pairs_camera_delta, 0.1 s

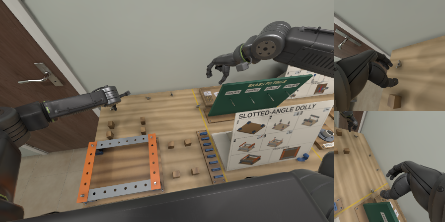R 193 -131 502, 0 58 82, -63 -64 45, 40, tips 12 13 104, 20 66 106, 5 66 105, -8 34 55, -18 32 50. L -298 -24 690, -5 56 83, 73 59 -35, 35, tips 13 -15 105, 20 -63 105, 5 -63 105, -8 -34 56, -18 -33 50. Base. Head -9 54. Camera 643, 0 -58 -81

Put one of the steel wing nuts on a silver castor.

R: position x=+0 y=+0 z=+0 rotation rx=-0.1 ry=+0.0 rz=+0.0 grip=+1 thumb thumb_x=+0 thumb_y=+0 thumb_z=+0 index index_x=+0 index_y=+0 index_z=+0 ring ring_x=+0 ring_y=+0 ring_z=+0 little little_x=+1 little_y=+0 little_z=+0 | L: position x=-28 y=-9 z=+40 rotation rx=+0.9 ry=-7.1 rz=-9.6 grip=+1 thumb thumb_x=+0 thumb_y=+0 thumb_z=+0 index index_x=+0 index_y=+0 index_z=+0 little little_x=+0 little_y=+0 little_z=+0 | base forward=+0 left=+0 turn_left=+0.0
